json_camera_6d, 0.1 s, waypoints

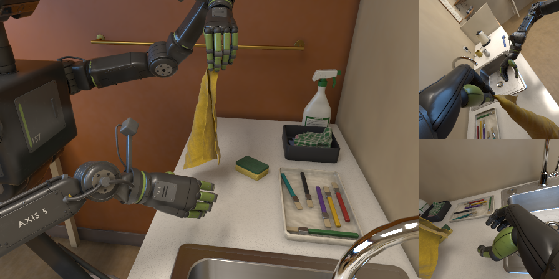R -31 103 676, 29 16 94, 93 17 -31, 47, tips 15 15 125, 21 77 125, 4 77 125, -13 78 122, -28 80 109. L 6 -178 750, -3 96 27, 1 -26 96, 0, tips 10 -43 125, 17 -49 125, 3 -50 126, -12 -47 121, -28 -49 109. Base. Camera 1483, 0 -89 -46
{"right": {"position": [-0.031, 0.103, 0.676], "rotation": [0.209, -0.973, 0.101, 0.935, 0.169, -0.312], "gripper": 0.047, "thumb": [0.015, 0.015, 0.125], "index": [0.021, 0.077, 0.125], "middle": [0.004, 0.077, 0.125], "ring": [-0.013, 0.078, 0.122], "little": [-0.028, 0.080, 0.109]}, "left": {"position": [0.006, -0.178, 0.750], "rotation": [-0.999, -0.036, 0.004, 0.013, -0.265, 0.964], "gripper": 0.000, "thumb": [0.010, -0.043, 0.125], "index": [0.017, -0.049, 0.125], "middle": [0.003, -0.050, 0.126], "ring": [-0.012, -0.047, 0.121], "little": [-0.028, -0.049, 0.109]}, "base": [0.000, 0.000, 0.000]}

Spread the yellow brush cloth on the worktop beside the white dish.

{"right": {"position": [-0.031, 0.102, 0.676], "rotation": [0.209, -0.973, 0.102, 0.935, 0.169, -0.312], "gripper": 0.047, "thumb": [0.015, 0.015, 0.125], "index": [0.021, 0.077, 0.125], "middle": [0.004, 0.077, 0.125], "ring": [-0.013, 0.078, 0.122], "little": [-0.028, 0.080, 0.109]}, "left": {"position": [0.006, -0.178, 0.750], "rotation": [-0.999, -0.033, 0.004, 0.012, -0.264, 0.964], "gripper": 0.000, "thumb": [0.017, -0.071, 0.114], "index": [0.020, -0.035, 0.119], "middle": [0.004, -0.041, 0.122], "ring": [-0.012, -0.047, 0.121], "little": [-0.028, -0.049, 0.109]}, "base": [0.000, 0.000, 0.000]}
